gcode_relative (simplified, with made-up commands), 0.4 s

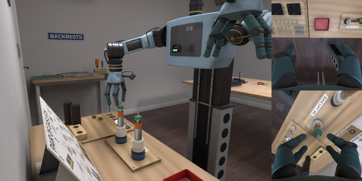R 430 -89 200, 0 0 -100, 75 66 0, 51, tips 19 -34 131, 19 34 131, -19 34 131, -19 -34 131. L 321 372 412, 0 0 -100, 0 -100 0, 112, tips 19 66 131, 19 -66 131, -19 -66 131, -19 66 131. Base. Camera 758 632 416, -50 -84 -21, -86 51 0

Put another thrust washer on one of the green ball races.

T1 G91 G1 X-38.2 Y-49.0 Z-27.1 A0.1 B-0.1 C9.9 S52.0
T2 G91 G1 X-0.3 Y-0.1 Z0.1
